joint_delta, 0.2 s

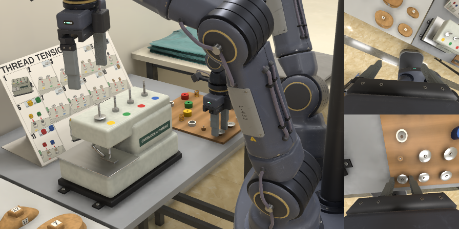R joints 10 17 -23 127 -21 28 6, 304 -364 29, 0 0 -100, -35 -94 0, 40. L joints -16 14 4 62 -21 110 14, 424 222 430, 0 0 -100, 0 -100 0, 110. Torso joints 399. Base. Camera -12 1118 808, 27 -86 -43, -96 -28 -3

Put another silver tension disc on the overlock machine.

R502500500499501502498481
